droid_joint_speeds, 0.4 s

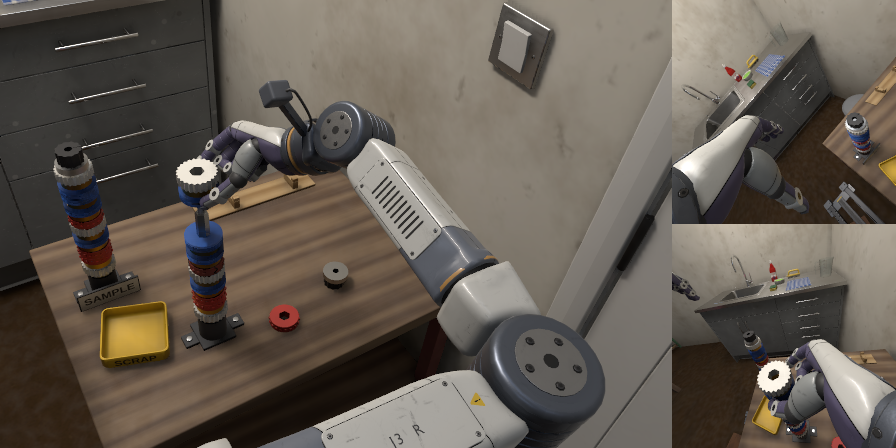R joints 66 79 -60 96 124 -51 17, 554 -326 307, -6 75 -66, 100 8 0, 29, tips 15 16 124, 16 76 126, 6 45 63, -10 42 56, -22 42 51. L joints 101 11 -70 78 62 -97 60, 625 -8 417, 0 0 -100, -100 0 0, 96, tips 15 12 123, 21 -106 124, 4 -106 125, -13 -107 122, -28 -104 102. Torso joints 649. Base. Camera -76 -297 828, 69 -23 -68, -25 -97 7

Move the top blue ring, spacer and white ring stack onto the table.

[0.07, -0.16, -0.01, -0.17, -0.21, 0.04, 0.20, 0.85, 0.000, 0.000, 0.000, 0.000, 0.000, 0.000, 0.000, 0.000, 0.000, 0.000, 0.000, 0.000, 0.000, 0.000, 0.000, 0.00, 0.00, 0.00, -0.01, 0.00, 0.00, 0.00, 0.00, 0.000, 0.000, 0.000, 0.000, 0.000, 0.000, 0.000, 0.000, 0.000, 0.000, 0.000, 0.000, 0.000, 0.000, 0.000, 0.000, 0.000, 0.000, 0.000]
